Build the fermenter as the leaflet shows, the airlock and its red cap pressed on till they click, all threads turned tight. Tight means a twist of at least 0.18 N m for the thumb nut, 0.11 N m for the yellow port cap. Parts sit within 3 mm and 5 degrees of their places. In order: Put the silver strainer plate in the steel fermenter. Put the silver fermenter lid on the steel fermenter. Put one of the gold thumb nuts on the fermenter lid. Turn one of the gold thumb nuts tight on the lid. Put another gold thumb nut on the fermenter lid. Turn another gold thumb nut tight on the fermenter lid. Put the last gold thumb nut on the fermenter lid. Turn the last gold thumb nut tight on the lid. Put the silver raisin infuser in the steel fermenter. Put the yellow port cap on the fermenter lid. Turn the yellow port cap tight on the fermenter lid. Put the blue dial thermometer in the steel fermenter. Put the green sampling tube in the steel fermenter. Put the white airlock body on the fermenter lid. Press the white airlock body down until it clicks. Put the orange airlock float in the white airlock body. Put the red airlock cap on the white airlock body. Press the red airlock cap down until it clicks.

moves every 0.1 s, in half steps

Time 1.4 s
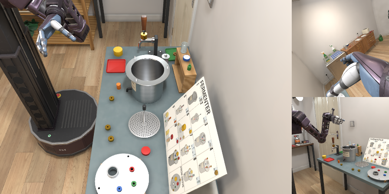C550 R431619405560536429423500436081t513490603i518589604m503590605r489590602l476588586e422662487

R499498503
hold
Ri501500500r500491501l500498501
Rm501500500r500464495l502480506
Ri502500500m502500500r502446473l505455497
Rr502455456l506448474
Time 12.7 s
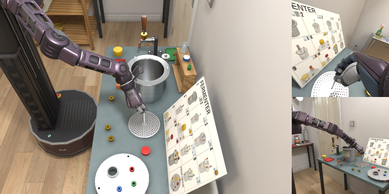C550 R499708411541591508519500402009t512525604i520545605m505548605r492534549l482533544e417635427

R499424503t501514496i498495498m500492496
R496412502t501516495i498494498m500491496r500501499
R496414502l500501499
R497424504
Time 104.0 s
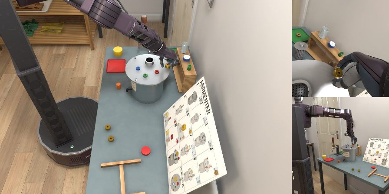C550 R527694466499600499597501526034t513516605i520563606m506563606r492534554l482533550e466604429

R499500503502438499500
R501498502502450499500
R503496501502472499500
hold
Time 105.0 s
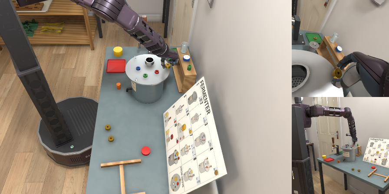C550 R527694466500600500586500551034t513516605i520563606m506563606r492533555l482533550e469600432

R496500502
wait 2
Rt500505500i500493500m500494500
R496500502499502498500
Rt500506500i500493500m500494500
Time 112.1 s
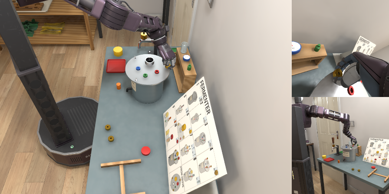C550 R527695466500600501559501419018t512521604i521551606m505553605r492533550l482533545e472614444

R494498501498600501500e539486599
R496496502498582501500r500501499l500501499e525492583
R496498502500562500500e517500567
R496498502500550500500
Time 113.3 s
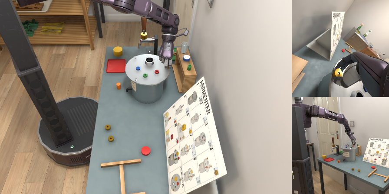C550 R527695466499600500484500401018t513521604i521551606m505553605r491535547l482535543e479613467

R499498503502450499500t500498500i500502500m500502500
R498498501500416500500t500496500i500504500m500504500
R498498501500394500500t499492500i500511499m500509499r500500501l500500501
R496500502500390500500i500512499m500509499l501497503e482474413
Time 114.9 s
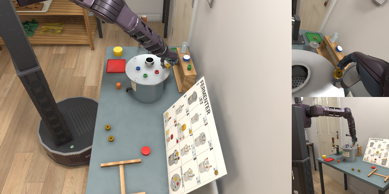C550 R527694466500600500586500551034t512516605i520563605m506563605r491534555l482533550e469601432

hold
hold
hold
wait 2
R498498501t500505500i500496500m500495500
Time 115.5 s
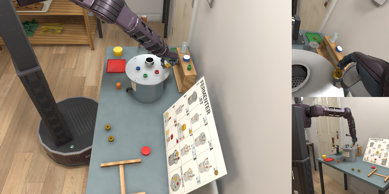C550 R527694466500600500586500551034t512516605i520563605m506563605r491534555l482533550e469601432

R498498501500502500500
Rt500505500i500496500
R498498501498502501500t500505500i500496500m500495500
R498498501498504501500t500499500i500496500m500495500
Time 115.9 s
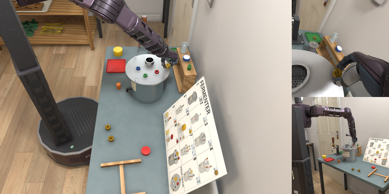C550 R527694466500600500586500550025t513520605i520558605m506557605r491534555l482533550e469601432

R499498503500506500500t500499500i500496500
R496500502500508500500i500496500m499500500e489514487
R496500502500510500500i500496500m500501500
R496500502500516500500t500502500i501500500m500499500
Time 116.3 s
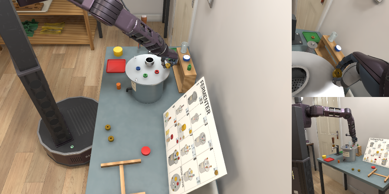C550 R527694466500600500589500546023t512519605i520555605m505555605r491534555l482533550e467603430

R496498502500526500500t501509498i500498499m500495499r500500499
R496498500500540500500t501512497i499496498m500494498r500500497l501500498
R497498499500546500500t501510498i499496499
R498498501499534498500t502510498i499495499m500493498
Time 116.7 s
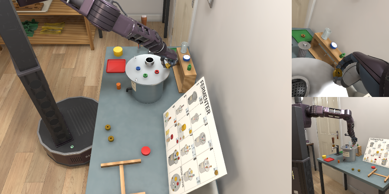C550 R527694466499600500597501524020t512522604i520555605m505555605r491534553l482533548e465606428

Rt502511497i499494498m499493497r500500498l501500498
Rr500500498
R498498501r500500498l500500498
Rm500494498r500500498l500500498
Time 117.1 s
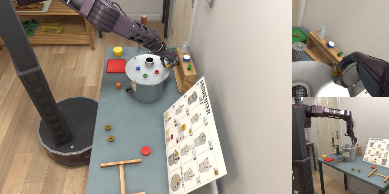C550 R527694466500600500598500517020t512522604i520554605m505554605r492534551l483533547e465607428

hold
Rr500500498l500501498
R498496501
hold
Rr500501499l500501499
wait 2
R498496501500522500500
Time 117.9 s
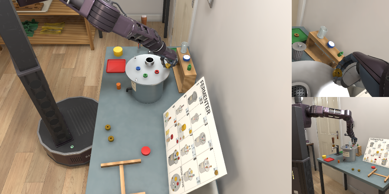C550 R527694466500600500598500518020t512522604i520554605m505553605r492535548l482534543e465607428

R498496501500542500500r500501499l500501499
R498496501500554500500
R498496501500556500500
R498498501500556500500
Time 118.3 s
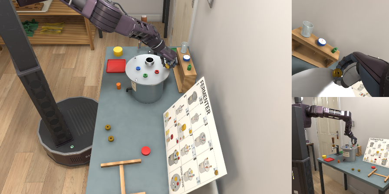C550 R527694466499600500598501481019t511522604i520554605m505553605r492536547l481535543e466609430

R498498501500556500500t503512497i499495499
R498496501499556498500t503513497
R498496501499556498500t504515496i499494498m500494497
R498498501500554500500t504513497i499494499m500495498
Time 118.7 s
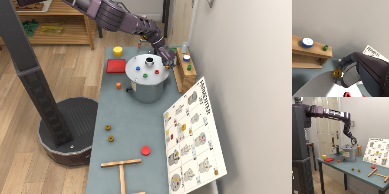C550 R527694466500600500584500446019t511522604i520553605m505553605r492536547l481535543e469611436

R499498503500552500500t504515496m500494497
R499496503498534501500t505517495i499493498
Rt505518495m500493497
R498496501500502500500t506517495
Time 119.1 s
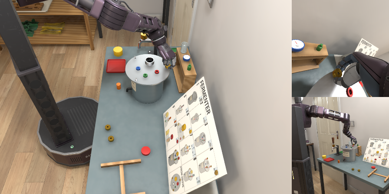C550 R527694466500600500572500430018t510522604i520553605m505553605r492536547l481535543e471613440

Ri498493498
hold
R498498501500512500500
R498498501500532500500t507517495e512500525
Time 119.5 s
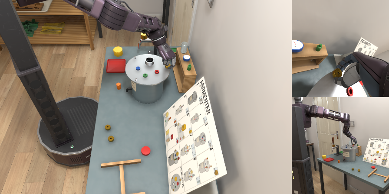C550 R527694466500600500568500427018t510522604i520553605m505553605r492536547l481535543e471613441

R498498501500548500500e520498541
R499498503500556500500e522494549
R498498501500556500500e524494553
R498496501498556501500t509517495e520494555
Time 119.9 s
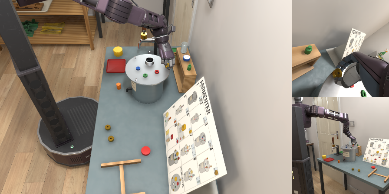C550 R527694466500600500538500407018t509522604i520553605m506553605r492536547l481535543e475613449

R498496501498558501500e516496555
R498496501500558500500e516498557
R498498501500556500500t511518495m499492497e512500556
R500496500500556500500e513506563
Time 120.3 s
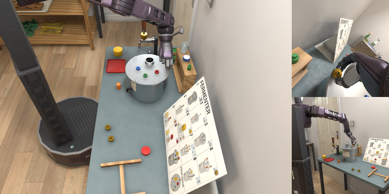C550 R527694466500600500501500400018t508522604i520553605m505553605r492536547l481535543e478612460

R501496502500546500500
Rt514518495
R500496500500510500500
R500496500
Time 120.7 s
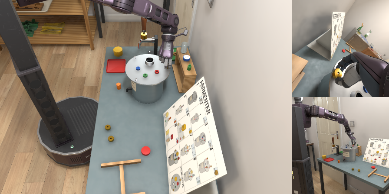C550 R527694466499600500485500401018t506523604i520553605m505554605r492536547l481535543e478613466

hold
R498498501500500500500
Ri498492497m500490496
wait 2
R498498501500500500500
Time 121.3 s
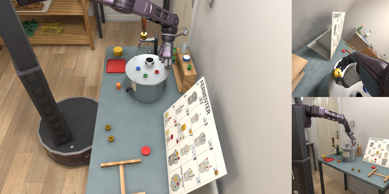C550 R526694466499600500485500401018t507523604i520553605m505554605r492536547l481535543e478613466

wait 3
Rt513516495
R500498500502498499500t507508499i499496499m499495498
R503496501501488497500t500499500i500501500m500501500
R503496501501456497500t500498500i500503500m500502500e504466471
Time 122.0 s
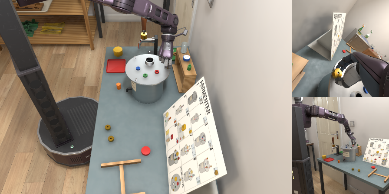C550 R527694466500600500489500401019t506522604i520553605m505554605r492536547l481535543e479613465

R500498500500422500500t501496500i500505500m501504500
R497500499501400502500t503493500i500508500m500508499r500500501l500499502
R496500500501394502500t506494500r500499503l500499503e482480413
R495500503501394502500t505497500m500505500r500497504l501498505e471500405
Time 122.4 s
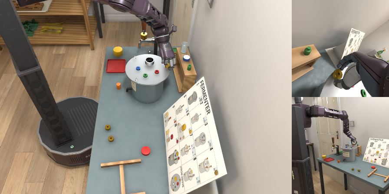C550 R527694466499600500547500412033t508516604i520561605m505561605r492535548l481534544e478605453

R496498502502394499500r500499505l500499503
R498498501502394499500l500500503
R498498501502400499500r500500502l500500502e465494428
R496498502499434498500t501501500r500500502
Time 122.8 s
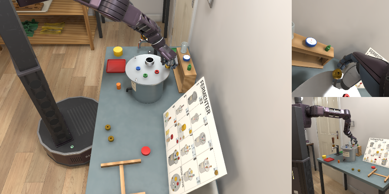C550 R527694466499600500593501464035t512515604i520562605m506563605r492534553l481534548e472604437

R497498499499470498500
Rr500500502l500500501
hold
Rl501499501
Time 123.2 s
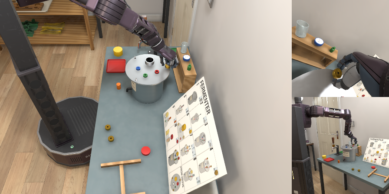C550 R527694466500600499597500477034t512516604i520562605m506563605r492534555l482533549e470604435

hold
hold
R499498503500502500500t500504500i500496500m500495500
R499500503
R499500503502502499500i500496500m500495500
